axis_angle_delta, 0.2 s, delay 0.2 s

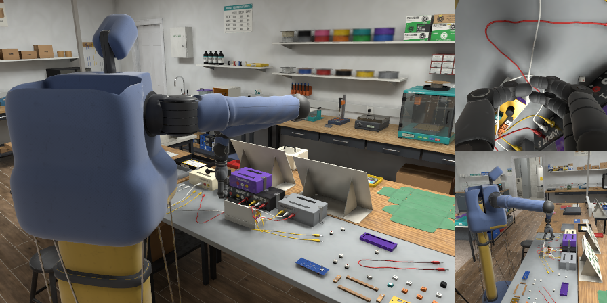R 629 -256 97, 1 0 -100, 99 11 1, 0, tips 0 -10 158, 15 7 160, -15 7 160. Base. Camera -1071 -642 890, 93 19 -30, 20 -98 -1

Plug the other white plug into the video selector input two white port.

position: -0.7 0.9 -3.3; rotation: 0.01 0.01 -1.00 5.5; thumb: 0.0 1.5 -1.1; index: 0.0 -1.4 -0.9; middle: 0.0 -1.4 -0.8
base: 0.0 0.0 0.0
